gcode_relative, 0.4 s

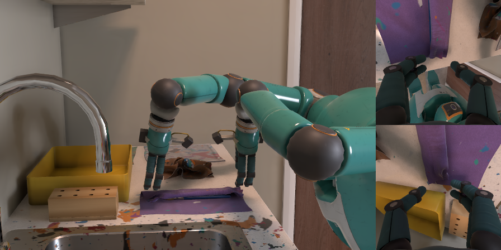R 608 30 68, 16 -33 -93, 2 94 -33, 48, tips 0 -33 146, 12 32 147, -12 32 147. L 380 36 71, 1 -43 -90, -4 -90 43, 48, tips 0 33 146, 12 -32 147, -12 -32 147. Base. Camera 637 1159 412, -11 -98 -18, -99 11 -1

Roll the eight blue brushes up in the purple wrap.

T1 G91 G1 X-1.7 Y-20.0 Z-2.6 A2.5 B1.6 C-0.6 S85.0
T1 M100 (thumb) 0.0 -10.7 0.0
T1 M100 (index) 0.0 10.6 0.0
T1 M100 (middle) 0.0 10.6 0.0
T2 G91 G1 X-1.7 Y-25.3 Z-3.0 A4.7 B0.4 C-0.1 S85.0
T2 M100 (thumb) 0.0 10.2 0.0
T2 M100 (index) 0.0 -10.6 0.0
T2 M100 (middle) 0.0 -10.6 0.0
